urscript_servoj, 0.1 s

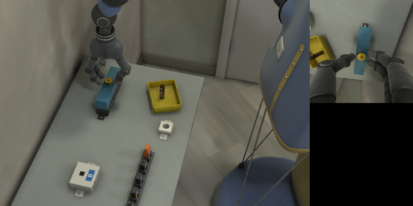R joints 130 26 -129 115 -58 23 -172, 696 -109 898, 0 0 -100, 97 -24 0, 34, tips 0 -29 176, 15 27 178, -15 27 178. Torso joints 528. Camera 674 1102 2117, -7 -66 -74, -100 9 2
servoj([2.2622, 0.4508, -2.2508, 2.0131, -1.0050, 0.4069, -2.9965])
rq_move(199)
set_thumb([0.000, -0.029, 0.176])
set_index([0.015, 0.027, 0.178])
set_middle([-0.015, 0.027, 0.178])
set_torso([0.528])

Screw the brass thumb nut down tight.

servoj([2.2590, 0.4503, -2.2511, 2.0124, -1.0043, 0.4041, -2.9945])
rq_move(216)
set_thumb([0.000, -0.024, 0.176])
set_index([0.015, 0.021, 0.177])
set_middle([-0.015, 0.023, 0.178])
